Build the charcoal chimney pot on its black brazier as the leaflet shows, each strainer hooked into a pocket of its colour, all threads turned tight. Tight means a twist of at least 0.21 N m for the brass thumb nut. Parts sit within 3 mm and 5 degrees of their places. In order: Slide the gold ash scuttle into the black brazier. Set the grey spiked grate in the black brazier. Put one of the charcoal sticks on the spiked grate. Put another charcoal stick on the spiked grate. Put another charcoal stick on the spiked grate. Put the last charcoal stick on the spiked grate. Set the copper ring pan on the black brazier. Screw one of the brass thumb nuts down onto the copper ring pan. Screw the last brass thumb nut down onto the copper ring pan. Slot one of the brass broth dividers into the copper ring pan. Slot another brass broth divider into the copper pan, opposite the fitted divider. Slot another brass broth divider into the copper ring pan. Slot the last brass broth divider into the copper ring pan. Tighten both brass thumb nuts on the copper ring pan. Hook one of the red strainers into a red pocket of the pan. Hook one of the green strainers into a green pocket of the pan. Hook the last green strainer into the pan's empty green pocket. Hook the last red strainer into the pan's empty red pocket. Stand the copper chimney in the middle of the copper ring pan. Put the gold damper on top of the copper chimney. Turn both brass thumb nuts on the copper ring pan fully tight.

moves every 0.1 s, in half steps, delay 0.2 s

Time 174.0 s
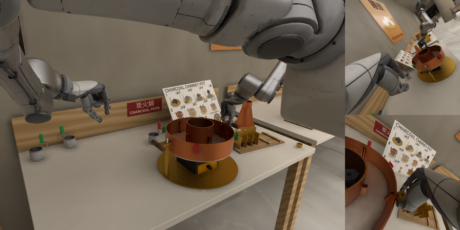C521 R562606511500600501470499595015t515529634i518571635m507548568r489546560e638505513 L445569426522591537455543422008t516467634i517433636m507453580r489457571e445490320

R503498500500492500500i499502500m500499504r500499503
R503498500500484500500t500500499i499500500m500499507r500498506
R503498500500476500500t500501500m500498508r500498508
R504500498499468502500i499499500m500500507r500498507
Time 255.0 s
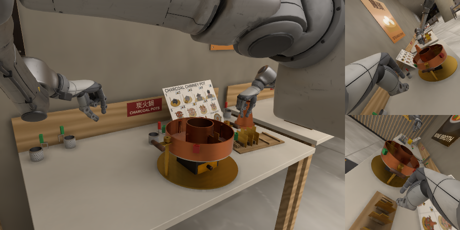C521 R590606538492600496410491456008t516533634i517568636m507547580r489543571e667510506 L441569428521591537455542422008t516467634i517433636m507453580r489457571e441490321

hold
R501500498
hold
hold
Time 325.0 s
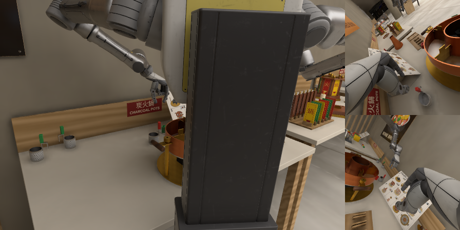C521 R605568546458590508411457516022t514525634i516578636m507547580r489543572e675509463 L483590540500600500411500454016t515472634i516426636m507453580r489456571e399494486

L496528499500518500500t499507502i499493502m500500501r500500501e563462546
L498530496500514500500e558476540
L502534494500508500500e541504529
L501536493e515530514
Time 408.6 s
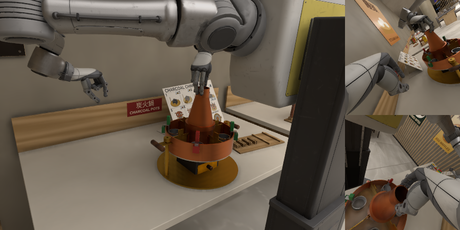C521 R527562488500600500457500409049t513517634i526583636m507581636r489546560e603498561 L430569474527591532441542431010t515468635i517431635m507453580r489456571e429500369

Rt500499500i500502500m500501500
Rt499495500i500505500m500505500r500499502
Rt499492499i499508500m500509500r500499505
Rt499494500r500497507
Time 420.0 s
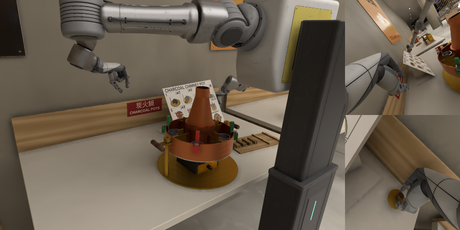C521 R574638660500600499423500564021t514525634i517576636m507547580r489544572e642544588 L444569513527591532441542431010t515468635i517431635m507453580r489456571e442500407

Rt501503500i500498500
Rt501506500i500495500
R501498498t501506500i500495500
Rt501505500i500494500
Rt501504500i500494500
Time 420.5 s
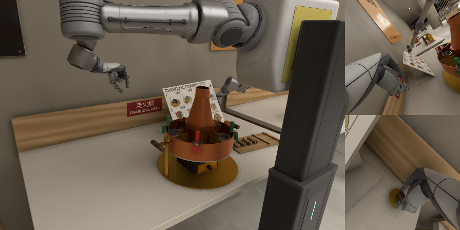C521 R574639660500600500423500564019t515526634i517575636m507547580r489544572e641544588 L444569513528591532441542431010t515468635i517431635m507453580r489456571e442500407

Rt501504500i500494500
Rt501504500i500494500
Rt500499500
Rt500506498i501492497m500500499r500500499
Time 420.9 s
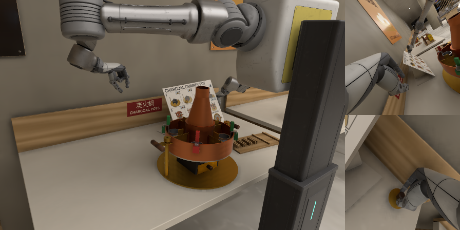C521 R574639660500600500423500564008t516533634i517568636m507547580r489544572e641544588 L444569513528591532441542431010t515468635i517431635m507453580r489456571e442500407

Rt501515495i502485494m500500497r500500497
R502494497t502522493i503481493m500500496
R501472498t502521493i503482493r500500497
R501444498t502520493m500500497r500500497
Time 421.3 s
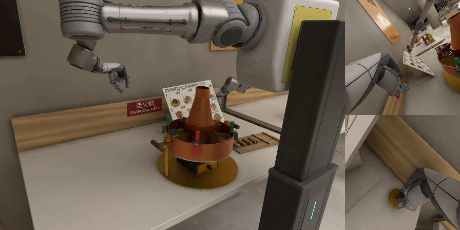C521 R574639660500600500423500564007t516533634i517565635m507547580r489544571e641544588 L444569513528591532441542431010t515468635i517431635m507453580r489456571e442500407

R502414501t502520493m500500497r500500497
R501394498t501520494m500500497r500500497
R501384498t501519494m500500497r500501497
R502384497t501519494m500500497r500501497
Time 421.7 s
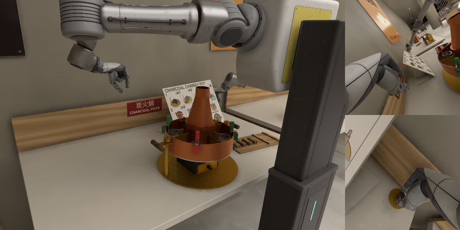C521 R574629660500600500424500564005t516534634i517565635m507547575r489544567e646534592 L444569513528591532441542431010t515468635i517431635m507453580r489456571e442500407

R501382496498496499500t501520493m500500497r500501497
R499382492498490499500t501520493m500500497r500501497
R497382488499482502500t501520493m500500497
R496386479499474502500t501520493m500501497r500501498
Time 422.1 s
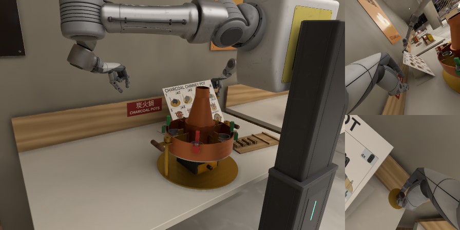C521 R574606659500600500423500564006t516534634i517564635m507547572r489545563e652512596 L444569513528591532441542431010t515468635i517431635m507453580r489456571e442500407

R493390467498472499500t501519493r500501499
R489392456498470499500t501519494
R484396442499470502500t501519494r500501500
R483404434499470502500t501519494
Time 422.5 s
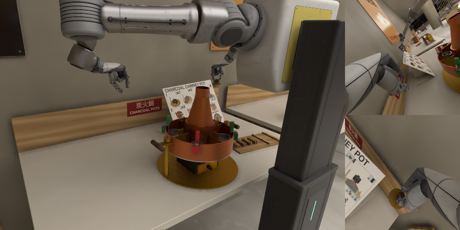C521 R573585656500600501415500553006t516535634i517565635m507548568r489546560e659499596 L444569513528591532441542431010t515468635i517431635m507453580r489456571e442500407

R481412427498472499500t501519494
R480418421498472499500t501520493
R478426414497470500500t501520493
R476432408497470500500t501520493
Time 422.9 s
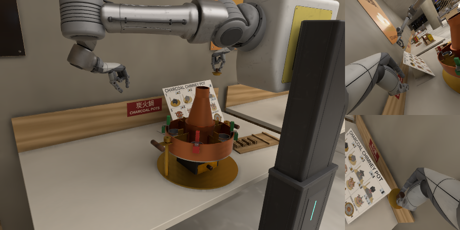C521 R570565644500600501406500534006t516534634i517564635m507548568r489547560e665489593 L444569513528591532441542431010t515468635i517431635m507453580r489456571e442500407

R472440402497470500500t501520493
R473450398497470500500t501519494
R473456395499470502500t501519494
R475462402500474500500t501519493
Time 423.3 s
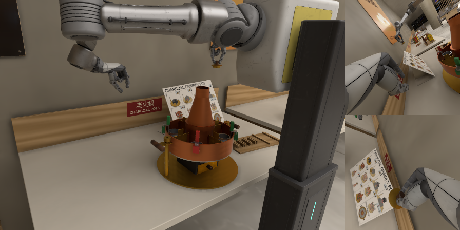C521 R564549624500600501401500512006t516534634i517565635m507548568r489547560e668482591 L444569513528591532441542431010t515468635i517431635m507453580r489456571e442500408

R486476436498482499500t501520493
R494490475t501520493
Rt501519494
R503498500t501519494
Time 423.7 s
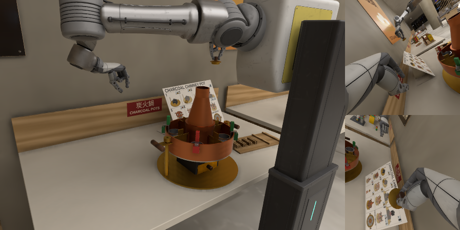C521 R560542605500600501400500494006t516534634i517565635m507548568r489547560e667479591 L444569513528591532441542431010t515468635i517431635m507453580r489456571e442500408

Rt501519494
Rt501519494
R495494474500494500500t501520493
R483490431500484500500t501520493
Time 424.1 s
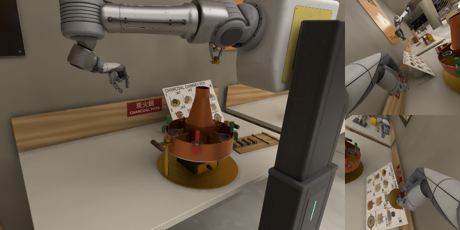C521 R559542605500600500400500493006t516534634i517565635m507548568r489547560e667479591 L444569513528591532441542431010t515468635i517431635m507453580r489456571e442500408

R473488401500474500500t501520493
R472488389500472500500t501519493
R472490389499472502500t501519494
R472494389499472502500t501519494
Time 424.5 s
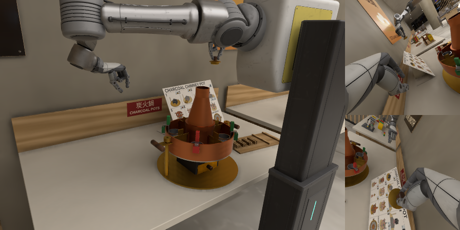C521 R556541593500600500402500483006t516534634i517565635m507548568r489547560e665478591 L444569513528591532441542431010t515468635i517431635m507453580r489456571e442500407

R474496391500472500500t501519494
R474498391500472500500t501519493
R474498391497472500500t501520493e431494514
R472498389497472500500t501520493
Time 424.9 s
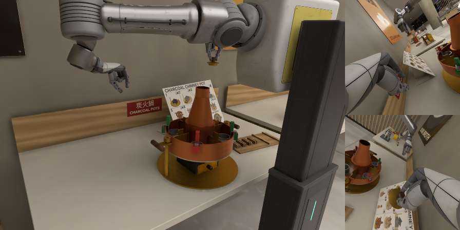C521 R550540570500600501407500463006t516534634i517565635m507548568r489547560e656477594 L444569513528591532441542431010t515468635i517431635m507453580r489456571e442500408

R472498389499470502500t501519494
R474498391499470502500t500519494
R474496394499472502500t500519494
R475496392500472500500t500519494
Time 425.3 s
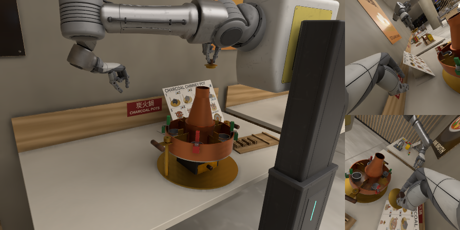C521 R544540550500600500415500447006t516535634i517565635m507548568r489547560e640475597 L444569513528591532441542431010t515468635i517431635m507453580r489456571e442500408

R474496391500472500500t501520493
R472498389499472502500t500520493
R474498391497474500500t500520493
R475498392497472500500t500519493
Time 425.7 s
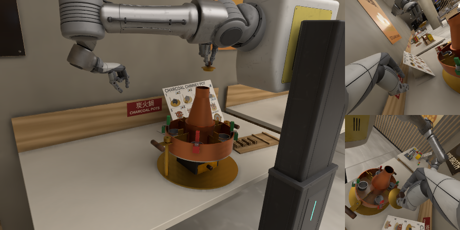C521 R538540527500600501429501430006t516534634i517564635m507548568r489547560e618473596 L444569513528591532441542431010t515468635i517431635m507453580r489456571e442500408

R476500395499472502500t500519494
R476504395499474502500t500519494
R480514411499478502500t500519494
R490528444499484502500t500520493
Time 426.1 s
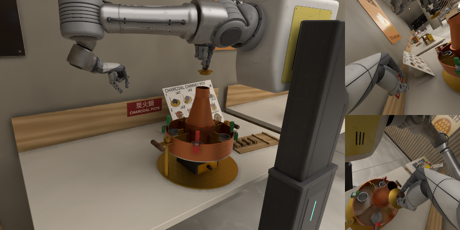C521 R532540504501600500445500417006t516534634i517565635m507548568r489547560e594473589 L444569513528591532441542431010t515468635i517431635m507453580r489456571e442500408

R497534475499492502500t500520493
R502528494t500520493
R504518501t500520493
R504508501t500519493
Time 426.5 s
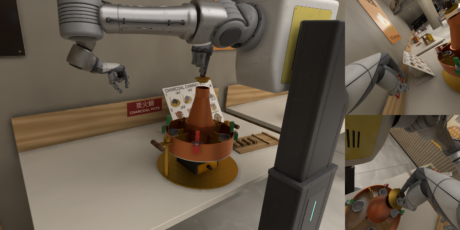C521 R527544488501600500457500410006t516534634i517565635m507548568r489547560e579476583 L444569512528591532441542431010t515468635i517431635m507453580r489456571e442500408

Rt500519494
Rt500519494
Rt500519494
Rt500520493
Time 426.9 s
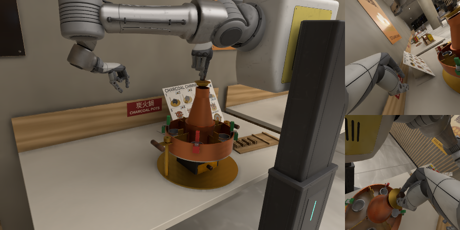C521 R528548488500600500457500410006t516534634i517565635m507548568r489547560e579478583 L444569513528591532441542431010t515468635i517431635m507453580r489456571e442500408

Rt500520493
Rt500520493
Rt500520493
R506500499t500519493
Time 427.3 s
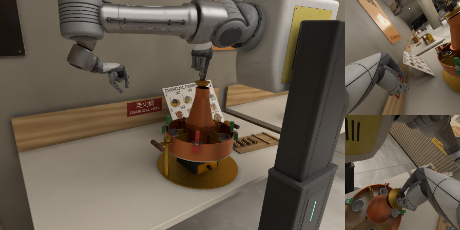C521 R527548488500600500457500410006t516534634i517565635m507548568r489547560e579478583 L444569513528591532441542431010t515468635i517431635m507453580r489456571e442500408

Rt500519494
Rt500519494
Rt500519494
Rt500520493
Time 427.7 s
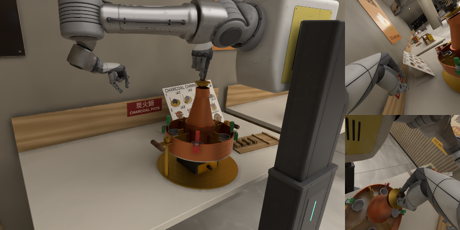C521 R528548488500600500457500410006t516534634i517565635m507548568r489547560e579478583 L444569513528591532441542431010t515468635i517431635m507453580r489456571e442500408

Rt500520493
R505502496t500520493
R508506496499500502500t500520493
R507508498t500519493
R506508499t500519494
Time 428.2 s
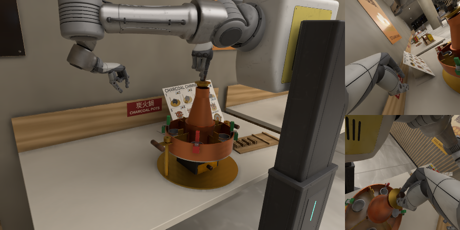C521 R528549488500600500457500410006t516534634i517565635m507548568r489547560e579478583 L444569513528591532441542431010t515468635i517431635m507453580r489456571e442500408

R504508498t500519494
R504508498t500519494
R504510498t500520493
R503510500t500520493
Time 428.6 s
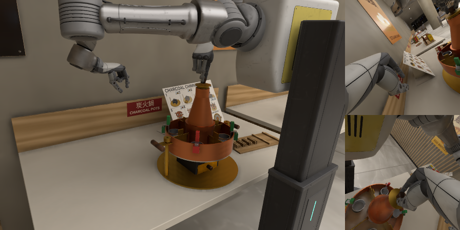C521 R528551487500600499457499410006t516534634i517564635m507548568r489547560e579479583 L444569513528591532441542431010t515468635i517431635m507453580r489456571e442500408

R503508500t500520493
R503508500t500520493
Rt500519493
Rt500519494
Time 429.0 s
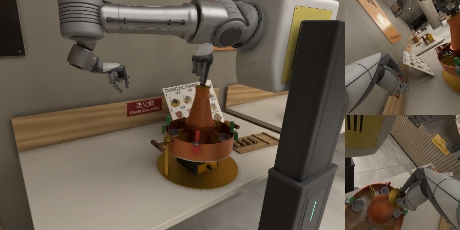C521 R528553487500600499457499410006t516534634i517565635m507548568r489547560e578481583 L444569513528591532441542431010t515468635i517431635m507453580r489456571e442500408

Rt500519494
Rt500519494
Rt500519494
R503498500t500520493
Rt500520493
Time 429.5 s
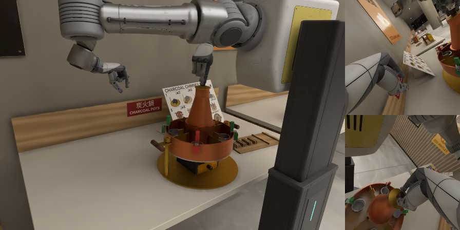C521 R528554487500600499457499410006t516534634i517564635m507548568r489547560e578481583 L444569513528591532441542431010t515468635i517431635m507453580r489456571e442500408

Rt500520493
Rt499520493
Rt500517495i503484495
R506500499t500507498i501493498
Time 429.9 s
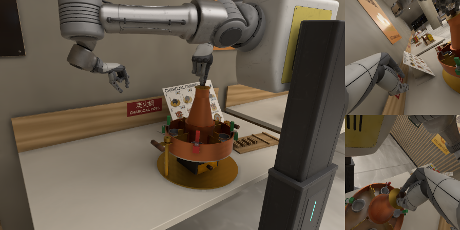C521 R528554487500600499457499410006t516534634i517564635m507548568r489547560e578481583 L444569513528591532441542431010t515468635i517431635m507453580r489456571e442500408

R506502499t500499500i500501500
hold
Rt500499500
Rt500499500i500501500
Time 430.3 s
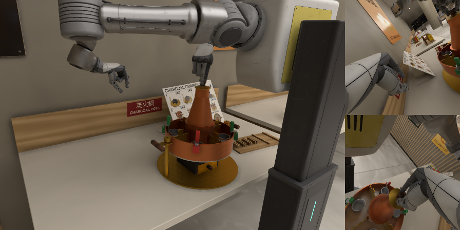C521 R528554487500600499457499410007t516534634i517565635m507548568r489547560e578481583 L444569513528591532441542431010t515468635i517431635m507453580r489456571e442500408

Rt500498500i500502500
Rt499495500i499506500m500500502r500499502
Rm500499505r500498506
Rt500498500m500499504r500497507
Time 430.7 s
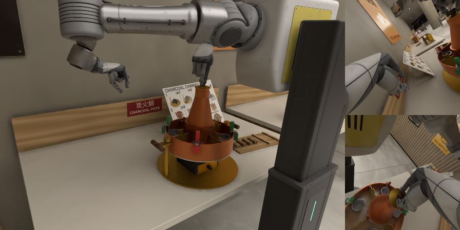C521 R528554488500600499457499410010t515532634i517567635m507548568r489547560e578481583 L444569513528591532441542431010t515468635i517431635m507453580r489456571e442500408

Rm500499507r500498507
Rm500500505r500499505
Rm500501505r500500504
R504482498m500500502r500500502
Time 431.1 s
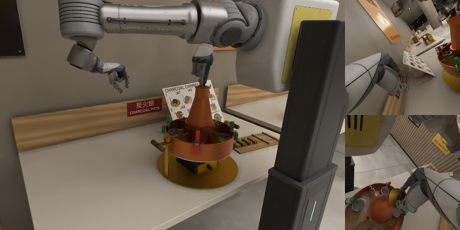C521 R528554488500600499457499410016t515528634i516573636m507547573r489544567e578481583 L444569513528591532441542431010t515468635i517431635m507453580r489456571e442500408

R504462498m500500502
R504460501m500500502
R503470500m500500502
R504482498m500500502
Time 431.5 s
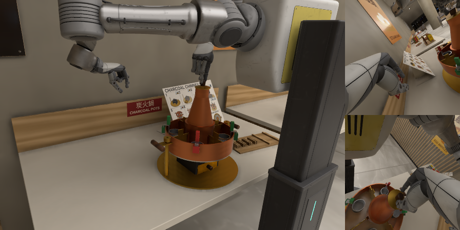C521 R528552487500600499457499410016t515528634i516573636m507547577r489544571e579479583 L444569513528591532441542431010t515468635i517431635m507453580r489456571e442500408

R503490500
R503496500
hold
hold
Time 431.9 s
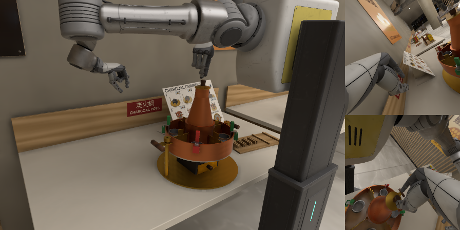C521 R528546488500600499457499410015t515528634i516573636m507547580r489544571e580477583 L444569513528591532441542431010t515468635i517431635m507453580r489456571e442500408

Re500488497
R504498498e498446483
Re498414470
R504498498e499410466
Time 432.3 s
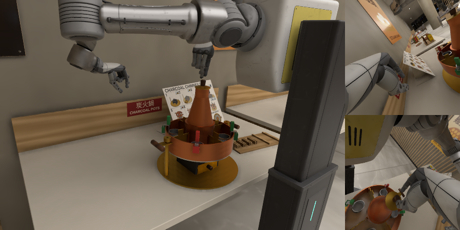C521 R528546488500600499457499410015t515529634i516573636m507547580r489544571e580475583 L444569513528591532441542431010t515468635i517431635m507453580r489456571e442500408

Re497426465
Re497440468
Re498452470
Re498462473
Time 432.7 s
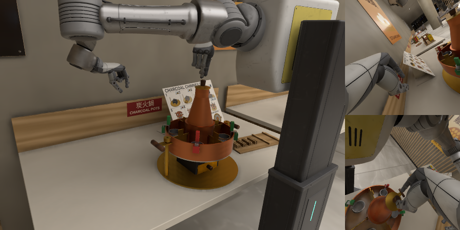C521 R528546487500600499457499410015t515529634i516573636m507547580r489544571e579457575 L444569513528591532441542431010t515468635i517431635m507453580r489456571e442500408

Re498468476
Re498474480
Re498478483
R503498500499500502500e499482484
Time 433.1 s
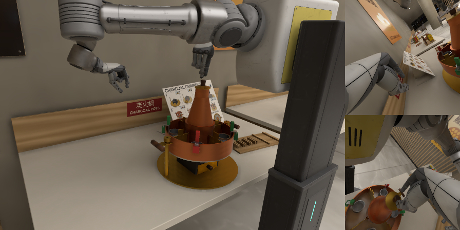C521 R528546488500600499457499410015t515529634i516573636m507547580r489544571e579447568 L444569513528591532441542431010t515468635i517431635m507453580r489456571e442501408

Re500486487
Re500488490
Re499488489
hold
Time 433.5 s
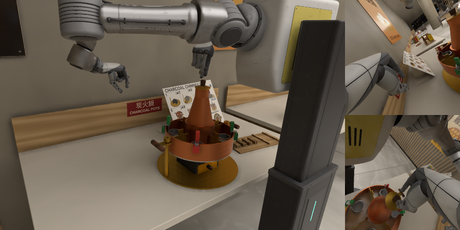C521 R528546488500600499457499410015t515529634i516573636m507547580r489544571e579442565 L444569513528591532441542431010t515468635i517431635m507453580r489456571e442500408

Re499492492
hold
Rt500499500i500501500 Li500499500
R504492511500506500500t499496500i500504500 L508494503499494502500t499504499i499496500
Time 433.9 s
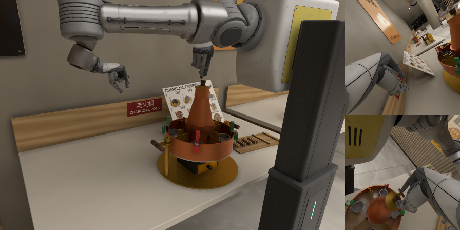C521 R528546488500600499457499410015t515529634i516573636m507547580r489544571e579439563 L444569513528591532441542431010t515468635i517431635m507453580r489456571e442500408

R506484528500514500500t499494500i500506500 L511488509498486503500t499507499i500493500e501496488
R511482551500522500500 L519484515495478504500t499509500i500491500e505492484
R516488574500530500500 L528484522494470505500i500493500e504476488
R517494589500536500500e578510553 L533488529492464507500
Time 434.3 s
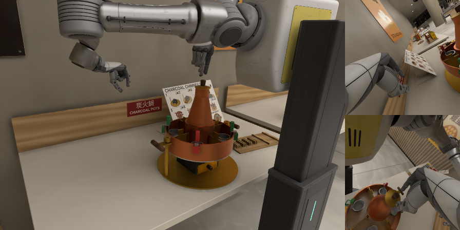C521 R529544492500600499451499413022t514524634i516577636m507547580r489544571e582438564 L445568514525592532445540427017t515473634i517426635m507453580r489456571e443499406

R516498594500536500500 L532492530491462505500
R517500579503530500500 L526494525494468505500
R509498553503522500500 L519494518498476503500
R504500534503516500500 L510498510498482503500
